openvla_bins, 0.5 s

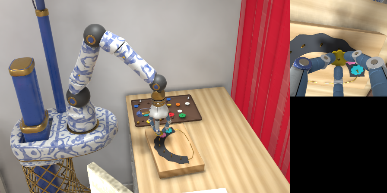R 65 158 1524, 4 85 52, 19 -52 83, 21, tips 0 -15 146, 17 10 147, -18 10 147. Base. Camera 1871, -4 -86 -52

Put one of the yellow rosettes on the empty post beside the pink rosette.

129 149 141 128 128 128 12 128 128 128 128 128 128 128 128 128 128 128 128
